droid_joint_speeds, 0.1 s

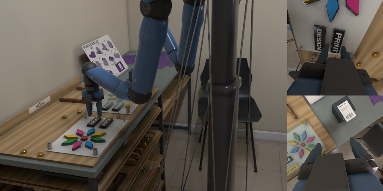R joints 35 7 128 1 -105 -20, 441 -469 1061, 41 -28 -87, -29 -94 17, 94. L joints -16 11 95 0 -105 114, 483 96 887, 0 0 -100, 99 13 0, 41. Torso joints 747. Base. Camera -429 1335 1533, 43 -83 -35, -90 -44 -5

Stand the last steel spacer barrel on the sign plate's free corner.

[0.01, 0.00, 0.01, 0.00, 0.00, 0.00, 0.00, -0.51, -0.20, 0.32, 0.00, -0.09, 0.52, 0.66, 0.000, 0.000, 0.000, 0.00]
